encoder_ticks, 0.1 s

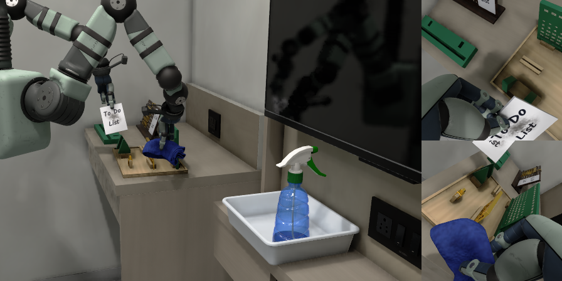R joints 157 15 -48 127 -50 -24 -73, 370 -322 117, -2 2 -100, 68 73 0, 8, tips 26 19 105, 18 42 105, 3 36 105, -10 38 102. L joints 150 -3 46 99 35 -42 61, 446 -31 187, -26 -46 -85, -65 -57 51, 0, tips 13 -33 105, 21 -43 106, 5 -45 105, -8 -36 47. Torso joints 614. Base. Camera -757 -1220 507, 81 53 -25, 55 -84 2
3835,2214,1504,3490,1482,1779,1214,8,26,19,105,18,42,105,3,36,105,-10,38,102,3756,2019,2571,3178,2441,1572,2744,0,13,-33,105,21,-43,106,5,-45,105,-8,-36,47,614,0,0,2048

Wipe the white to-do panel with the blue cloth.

3835,2214,1504,3490,1482,1779,1212,0,15,43,98,16,27,99,4,32,102,-10,38,102,3756,2019,2572,3179,2441,1573,2745,0,16,-45,101,18,-37,104,5,-41,103,-8,-36,47,614,0,0,2048
